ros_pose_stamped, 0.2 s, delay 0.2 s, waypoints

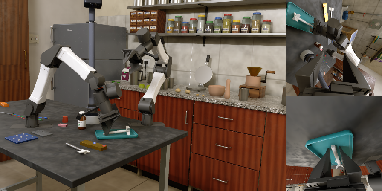R 250 56 18, -1 39 -92, -100 0 1, 29. L 190 164 321, 31 -73 -61, 27 -55 79, 60. Camera 1540 -62 412, -96 22 -16, 21 98 4
right_pose: {position: {x: 0.2500, y: 0.0561, z: 0.0176}, orientation: {x: -0.694, y: 0.692, z: 0.144, w: 0.136}}
right_gripper: {position: 0.0295}
left_pose: {position: {x: 0.1903, y: 0.1636, z: 0.3214}, orientation: {x: 0.875, y: 0.193, z: 0.083, w: 0.436}}
left_gripper: {position: 0.0598}

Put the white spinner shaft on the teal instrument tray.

right_pose: {position: {x: 0.2472, y: 0.0515, z: 0.0433}, orientation: {x: -0.694, y: 0.694, z: 0.140, w: 0.131}}
right_gripper: {position: 0.0414}
left_pose: {position: {x: 0.1908, y: 0.1630, z: 0.3215}, orientation: {x: 0.876, y: 0.188, z: 0.081, w: 0.437}}
